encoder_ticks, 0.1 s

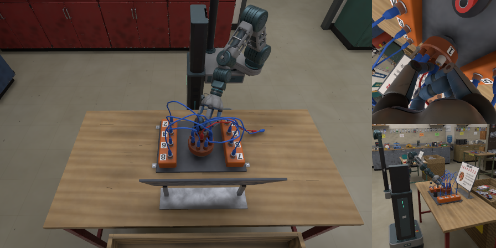R joints 45 92 22 119 -17 -7 -110, -138 -539 161, -31 -67 -67, 92 -39 -4, 9, tips 0 -12 158, -15 0 130, 0 17 157, 23 0 97. Torso joints 573. Base. Camera -243 -1184 990, 1 62 -78, 100 -1 0
2564,3094,2301,3401,1858,1973,792,9,0,-12,158,-15,0,130,0,17,157,23,0,97,573,0,0,2048

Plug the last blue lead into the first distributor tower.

2565,3092,2312,3400,1860,1967,791,0,0,1,152,-17,0,127,0,-1,148,23,0,99,573,0,0,2048
